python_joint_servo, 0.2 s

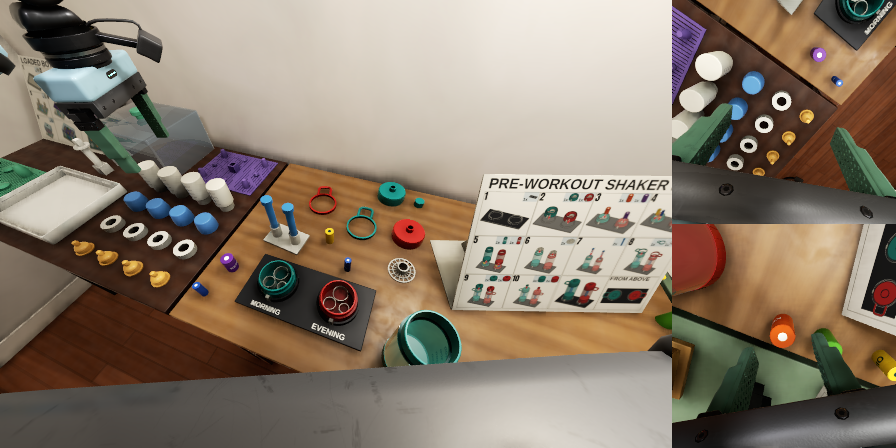R joints 117 114 -98 93 89 -85 55, 223 -704 97, 0 0 -100, 97 25 0, 52. L joints 131 46 -86 86 101 -106 131, 537 299 306, 0 0 -100, -100 1 0, 95. Torso joints 432. Base. Camera 176 -4 517, 63 -4 -77, -6 -100 0
right.servo_j([2.035, 1.988, -1.716, 1.625, 1.548, -1.476, 0.962])
right.gripper.move(0.052)
left.servo_j([2.282, 0.804, -1.509, 1.493, 1.758, -1.857, 2.282])
left.gripper.move(0.095)
torso.move(0.432)
base.move(0.000, 0.000, 0.000)

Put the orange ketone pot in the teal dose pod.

right.servo_j([2.024, 1.981, -1.761, 1.611, 1.545, -1.417, 0.979])
left.servo_j([2.280, 0.804, -1.510, 1.493, 1.758, -1.856, 2.282])
